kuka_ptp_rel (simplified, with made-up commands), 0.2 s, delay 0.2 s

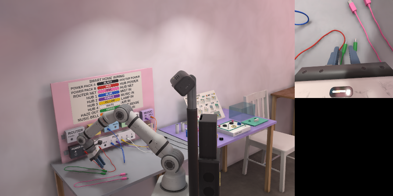R joints 8 43 85 -7 82 169, 558 -94 812, -50 -6 -86, -11 99 -1, 26. Torso joints 361. Base. Camera -231 1455 1691, 27 -93 -25, -96 -26 -6

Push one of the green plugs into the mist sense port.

PTP_REL {A1 -0.03, A2 1.68, A3 -1.15, A4 0.01, A5 1.08, A6 -0.08}
GRIP(22.1)
